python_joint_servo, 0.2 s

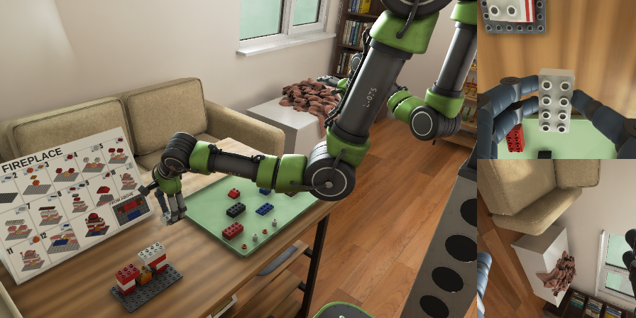R joints 25 -5 115 0 -89 -13, 538 -410 269, 84 -23 -50, 51 -4 86, 126, tips 0 -75 146, 12 74 147, -12 74 147. L joints 27 5 88 23 -59 143, 514 406 118, -1 0 -100, 100 -7 -1, 25, tips 0 21 143, 12 -22 146, -12 -21 146. Torso joints 747. Base. Camera -146 858 751, 58 -64 -50, -72 -69 4
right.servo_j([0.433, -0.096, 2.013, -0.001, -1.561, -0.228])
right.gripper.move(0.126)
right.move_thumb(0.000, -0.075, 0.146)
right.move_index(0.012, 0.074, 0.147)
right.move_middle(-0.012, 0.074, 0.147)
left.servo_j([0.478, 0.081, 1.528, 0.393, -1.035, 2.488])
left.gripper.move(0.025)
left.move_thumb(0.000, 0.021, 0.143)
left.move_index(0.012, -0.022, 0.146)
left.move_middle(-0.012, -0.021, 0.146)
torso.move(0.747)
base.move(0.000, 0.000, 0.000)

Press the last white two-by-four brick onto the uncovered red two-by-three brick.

right.servo_j([0.433, -0.096, 2.013, -0.001, -1.561, -0.227])
left.servo_j([0.614, 0.128, 1.543, 0.435, -1.150, 2.398])
left.gripper.move(0.011)
left.move_thumb(0.000, -0.002, 0.135)
left.move_index(0.012, -0.003, 0.139)
left.move_middle(-0.012, -0.002, 0.139)
